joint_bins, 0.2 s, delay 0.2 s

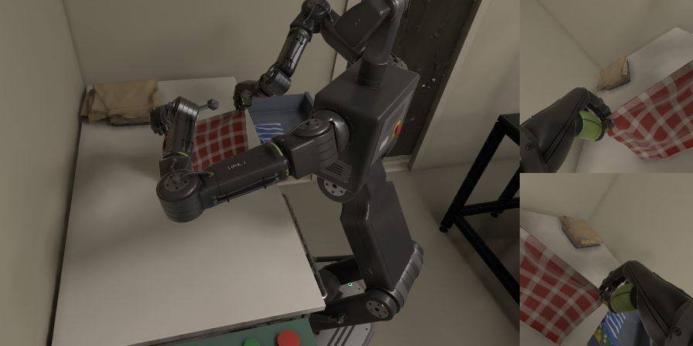R joints 107 16 -114 123 50 -94 126, 448 -47 1005, 23 -7 -97, 94 -24 24, 0, tips 17 43 123, 22 56 125, 4 54 124, -13 51 122, -27 53 110. L joints 69 62 -71 115 50 -52 41, 533 210 1007, 23 -8 -97, -91 34 -24, 0, tips 13 -44 122, 21 -57 125, 4 -58 125, -13 -52 122, -28 -55 109. Torso joints 450. Base. Camera -249 905 1759, 40 -63 -66, -81 -58 6

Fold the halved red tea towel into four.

126 131 124 121 122 135 123 0 128 128 128 128 128 128 128 128 128 128 128 128 128 128 128 128 119 127 117 126 131 125 0 128 128 128 128 128 128 128 128 128 128 128 128 128 128 128 129 128 128 128
